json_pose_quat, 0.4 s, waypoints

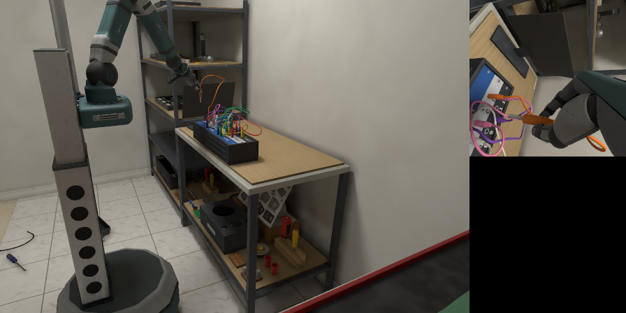R 546 255 1087, 59 -20 -78, 39 92 6, 3, tips 16 33 124, 16 57 125, 7 45 62. Base. Camera -4 -1337 1339, 40 85 -35, 90 -43 0
{"arm": {"position": [0.546, 0.255, 1.087], "rotation": [0.329, 0.198, 0.923, -0.036], "gripper": 0.003, "thumb": [0.016, 0.033, 0.124], "index": [0.016, 0.057, 0.125], "middle": [0.007, 0.045, 0.062]}, "base": [0.000, 0.000, 0.000]}

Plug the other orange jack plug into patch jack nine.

{"arm": {"position": [0.618, 0.255, 1.067], "rotation": [0.322, 0.192, 0.926, -0.037], "gripper": 0.001, "thumb": [0.017, 0.047, 0.119], "index": [0.018, 0.043, 0.119], "middle": [0.007, 0.045, 0.063]}}
